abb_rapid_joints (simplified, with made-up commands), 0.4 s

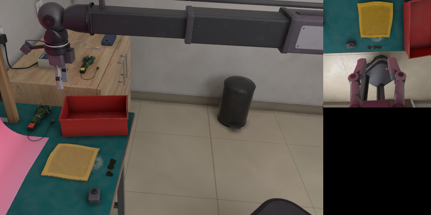R joints -48 233 226 0 -90 2, 674 700 1068, 0 0 -100, 72 -70 0, 35. Torso joints 764. Camera -91 1018 1531, 60 -57 -57, -66 -75 6
MoveAbsJ [-48.3,233.4,225.6,0.2,-90.2,2.5], v10, fine, tool0;
g_MoveTo 34.8;
Set_torso [763.7];

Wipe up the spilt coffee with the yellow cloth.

Set_torso [715.7];
